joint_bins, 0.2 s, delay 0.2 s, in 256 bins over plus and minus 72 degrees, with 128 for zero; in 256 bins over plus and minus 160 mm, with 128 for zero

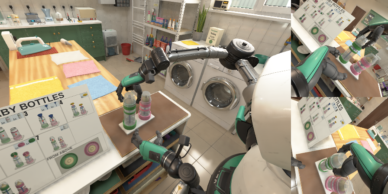R joints 127 50 -108 112 87 -56 37, 520 -99 1045, 1 1 -100, 88 47 2, 52, tips 15 12 124, 24 80 126, 6 78 125, -10 43 56, -22 42 51. L joints 36 25 -79 136 -37 -90 144, 389 -65 960, 62 -71 -34, -75 -66 0, 70, tips 15 -5 125, 24 -90 126, 6 -90 126, -10 -41 66, -22 -39 60. Torso joints 230. Base. Camera 198 234 1420, 46 -64 -61, -78 -62 6

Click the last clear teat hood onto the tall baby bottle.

128 128 128 128 128 128 128 188 128 123 128 128 133 128 128 134 128 128 127 131 128 127 130 128 128 128 128 128 128 128 186 128 128 128 128 128 128 128 128 128 128 128 128 128 128 128 128 128 128 128
